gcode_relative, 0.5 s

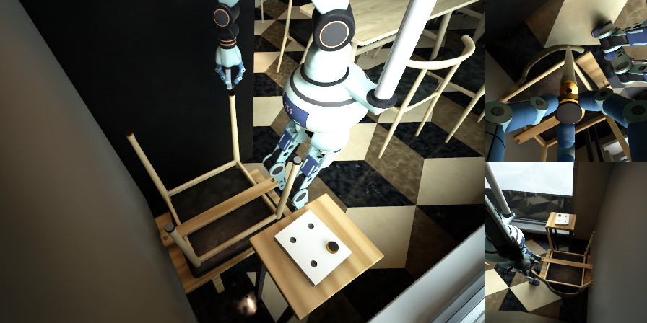R 245 -193 141, 0 0 -100, -46 89 0, 25, tips 0 -18 146, 20 11 146, -18 11 146. Base. Camera 619 564 740, -29 -53 -79, -86 51 -2

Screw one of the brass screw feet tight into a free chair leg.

G91 G1 X-0.4 Y0.3 Z-11.1 A0.0 B0.0 C0.0 S10.6
